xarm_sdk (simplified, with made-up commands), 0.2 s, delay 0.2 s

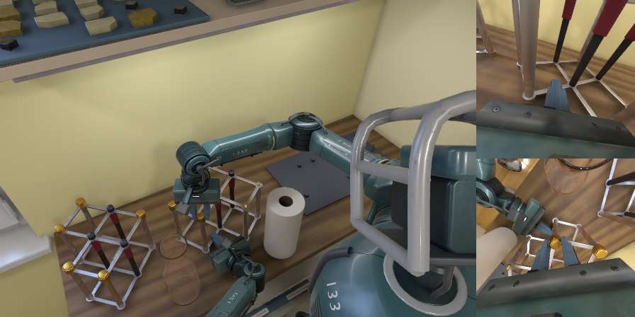R 497 -100 186, 0 0 -100, 86 52 0, 23. L 494 -144 26, 88 -39 -29, -40 -92 1, 0. Base. Camera 123 308 906, 38 -62 -69, -85 -52 -1
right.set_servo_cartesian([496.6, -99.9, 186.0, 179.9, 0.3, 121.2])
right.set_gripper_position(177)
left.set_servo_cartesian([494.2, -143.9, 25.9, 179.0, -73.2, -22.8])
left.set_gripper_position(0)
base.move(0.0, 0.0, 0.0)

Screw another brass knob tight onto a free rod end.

right.set_servo_cartesian([496.8, -100.5, 186.0, 179.9, 0.1, 99.7])
right.set_gripper_position(99)
left.set_servo_cartesian([493.6, -141.6, 17.1, 179.4, -71.7, -23.0])
